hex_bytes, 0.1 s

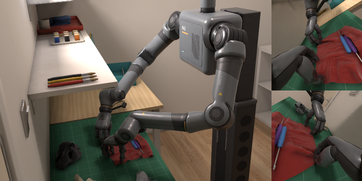R -189 786 1297, 0 99 -10, -26 -10 -96, 0, tips 17 43 121, 24 56 124, 6 55 123, -13 51 121. L -136 782 1157, -6 100 7, 71 10 -70, 51, tips 17 -9 123, 26 -76 125, 6 -76 125, -15 -76 121. Base. Camera 1581, -2 38 93, 100 6 0

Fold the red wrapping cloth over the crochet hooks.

800800800800800800FFF8008008008008008008008008008008008008087FF8047E08137FD6BD8017ED800800800800800800800800800800800800800
